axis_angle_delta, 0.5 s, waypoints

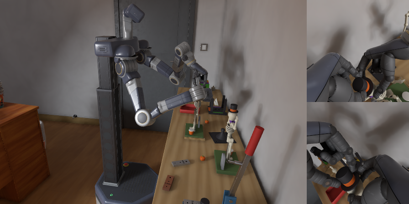R 496 -113 263, -39 83 -41, 91 42 0, 30, tips 15 23 124, 24 69 125, 6 67 125, -10 43 56, -22 42 51. L 494 -109 309, 0 -3 -100, -100 8 -1, 13, tips 13 -27 124, 16 -66 126, 7 -45 70, -10 -41 62, -21 -40 56. Base. Camera 434 -1328 648, -16 92 -35, 98 18 1

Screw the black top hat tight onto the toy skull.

right position: 0.0 0.0 0.0; rotation: -0.43 0.90 0.05 0.1; gripper: 1.5; thumb: 0.5 3.4 -1.2; index: -0.3 -1.9 -0.6; middle: -0.1 -1.6 -0.7; ring: 0.0 0.0 0.0; little: 0.0 0.0 0.0
left position: 0.0 0.0 0.0; gripper: 0.0; thumb: -0.6 -1.9 -0.3; index: 0.8 1.7 -0.4; middle: 0.0 0.0 -0.1; ring: 0.0 0.0 0.0; little: 0.0 0.0 0.0
